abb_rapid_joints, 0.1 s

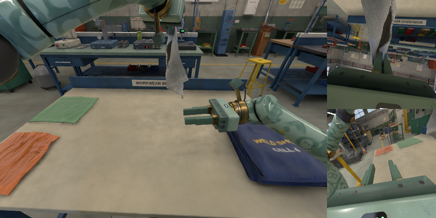R joints 67 50 -52 107 150 -54 -40, 503 -73 1042, 3 99 -12, 99 -5 -11, 39. L joints 127 8 -84 64 89 -74 -116, 710 -24 1245, 82 -28 -49, 34 94 3, 3. Torso joints 236. Base. Head 0 36. Camera 199 0 1286, 81 0 -58, 0 -100 0
T_ROB_R: MoveAbsJ [67.0,50.3,-51.7,107.5,149.9,-53.7,-40.5], vmax, fine, tool0;
T_ROB_R: g_MoveTo 39.1;
T_ROB_L: MoveAbsJ [127.2,8.0,-84.0,64.2,88.5,-73.7,-115.8], vmax, fine, tool0;
T_ROB_L: g_MoveTo 3.0;
Set_torso [236.2];
Set_base [0.0,0.0,0.0];
Set_head [-0.1,35.6];

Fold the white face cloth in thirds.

T_ROB_R: MoveAbsJ [63.2,50.2,-48.0,109.2,149.2,-51.0,-45.3], vmax, fine, tool0;
T_ROB_L: MoveAbsJ [127.3,13.2,-84.1,71.4,88.9,-75.2,-113.2], vmax, fine, tool0;
T_ROB_L: g_MoveTo 1.2;
Set_base [0.0,0.1,0.0];
